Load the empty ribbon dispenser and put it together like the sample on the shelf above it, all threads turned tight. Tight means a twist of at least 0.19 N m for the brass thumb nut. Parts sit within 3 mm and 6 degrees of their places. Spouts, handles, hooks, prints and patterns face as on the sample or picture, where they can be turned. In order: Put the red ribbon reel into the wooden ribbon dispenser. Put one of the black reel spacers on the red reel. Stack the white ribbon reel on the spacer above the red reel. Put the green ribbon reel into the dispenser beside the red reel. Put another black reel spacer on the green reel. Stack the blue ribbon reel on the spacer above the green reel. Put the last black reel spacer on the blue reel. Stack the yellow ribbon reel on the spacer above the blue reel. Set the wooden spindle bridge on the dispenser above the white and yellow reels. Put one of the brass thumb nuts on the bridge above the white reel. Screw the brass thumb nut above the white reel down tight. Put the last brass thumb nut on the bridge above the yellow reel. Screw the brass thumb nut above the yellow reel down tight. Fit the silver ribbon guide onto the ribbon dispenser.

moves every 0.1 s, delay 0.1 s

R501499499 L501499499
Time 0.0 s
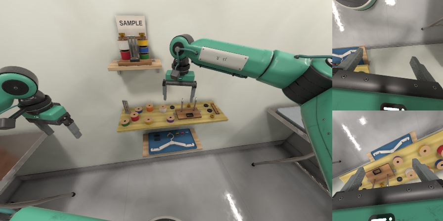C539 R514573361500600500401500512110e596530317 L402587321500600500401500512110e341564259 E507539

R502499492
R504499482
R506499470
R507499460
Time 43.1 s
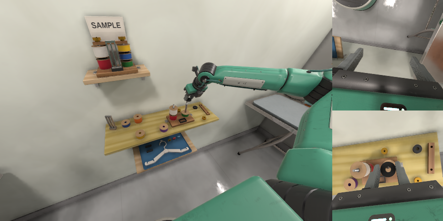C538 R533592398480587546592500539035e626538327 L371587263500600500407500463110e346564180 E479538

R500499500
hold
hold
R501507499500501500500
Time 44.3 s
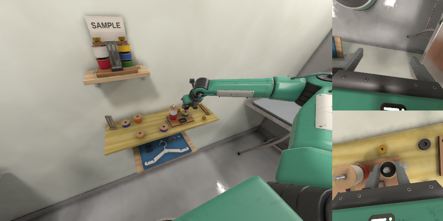C538 R532611399481587546593500537035e623543331 L371587263500600500407500463110e346564180 E479538

R501514499
R501505499
hold
hold
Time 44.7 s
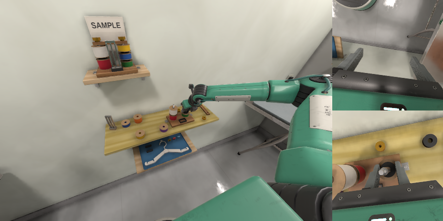C538 R532617399481586547593500537035e623544331 L371587263500600500407500463110e346564180 E479538

R501500499500500500497
R501500499500500500529
hold
hold
hold
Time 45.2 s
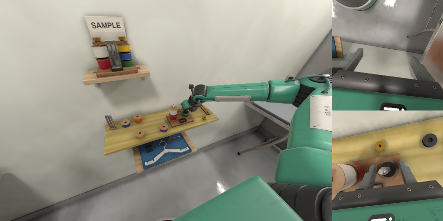C538 R532617399481586547593500537063e623545331 L371587263500600500407500463110e346564180 E479538

R501498497
R503493488
R505487476
R501485462500499500500
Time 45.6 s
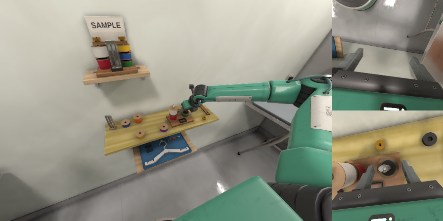C538 R533615396481586547593500537064e626545328 L371587263500600500407500463110e346564179 E479538

R492486453e509497491
R476489456500498500500e492489505
R462491465e475482519
R452494475499499499500
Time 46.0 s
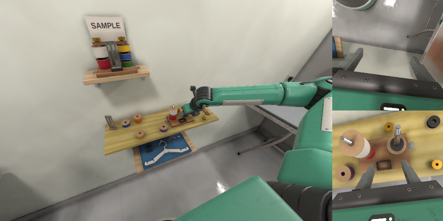C538 R526610378480586547592500539064e623541330 L371586264500600500407500463110e346564180 E479538

R447495483
R445497489500498500500
R445498493e444486529
R445499497500498500500e442486525
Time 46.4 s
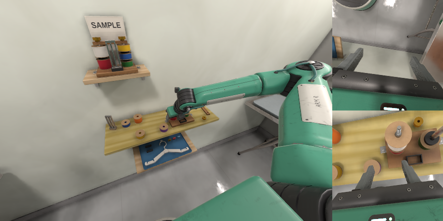C538 R504608371480587546592500540064e602534343 L371587263500600500407500463110e346564180 E479538

R444499500e442491522
R444500501500498501500e443497518
R445502502e444500515
R446502505e444503512
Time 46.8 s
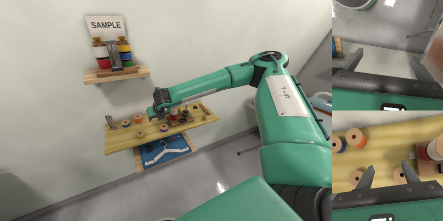C538 R482609371479587545591500542064e583532350 L371587263500600500407500463110e347564180 E479538

R446503506500498500500e445505509
R447504507e448508506
R447506507e447509503
R450509508501499501500e451512501
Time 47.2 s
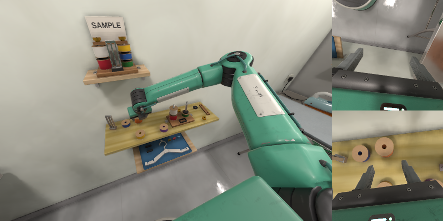C538 R458610374478587544590500544064e559533354 L371587263500600500407500463110e347564180 E479538

R453510508501498501500e454514499
R465512507
R478512505
R491508503
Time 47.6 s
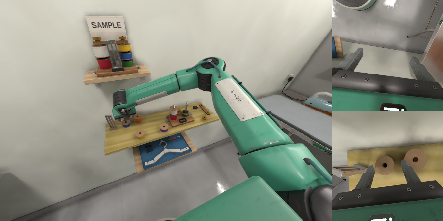C538 R437616377477587544589500545064e539540353 L371587263500600500407500463110e347564180 E479538

hold
hold
hold
hold
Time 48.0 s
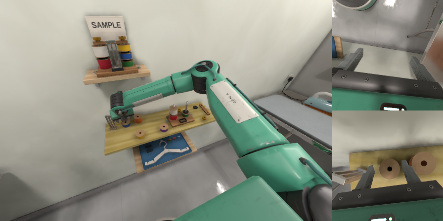C538 R436617377477587545589500545064e538540353 L371586263500600500407500463110e347564180 E479538

hold
R502499500
R503499500
hold
hold
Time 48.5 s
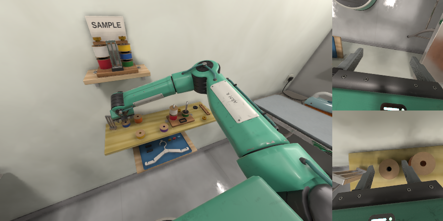C538 R436618378477587545589500545064e538540353 L371587263500600500407500463110e347564180 E479538

hold
R502507499
R502516499
R502519499
R501515499
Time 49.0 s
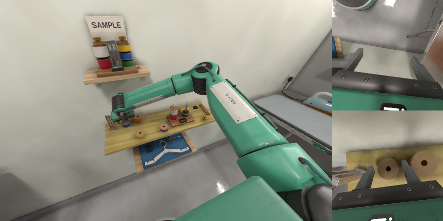C538 R436621377477587545589500546064e538542354 L371587263500600500407500463110e347564180 E479538

R502508499
hold
hold
hold
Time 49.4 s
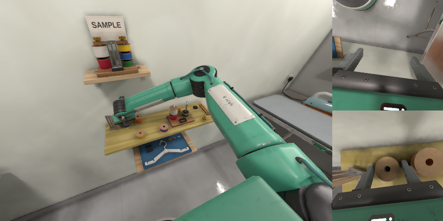C538 R436625377477587545589500545064e537545354 L371587263500600500407500463110e347564180 E479538

R501499500500499500486
hold
R501499499500500500500
hold
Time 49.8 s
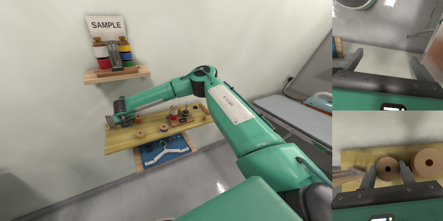C538 R436625377477587544589500546051e538545354 L371587263500600500407500463110e347564180 E479538

R502497498
R507491490
R515484481e511484499
R529480475500501500500
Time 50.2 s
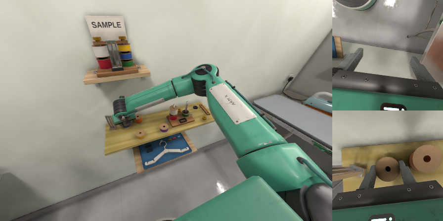C538 R439622373477587544589500546051e540541354 L371587263500600500407500463110e347564179 E479538

R541478475
R548478481500501500500
R552479488500502500500
R554481494e551487496
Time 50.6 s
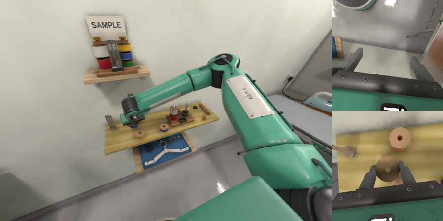C538 R458613365477586545590500544051e558534354 L371586263500600500407500463110e347564180 E479538

R555481498499501500500e554487492
R555481503499502500500e555490489
R555481506e556493486
R554482509
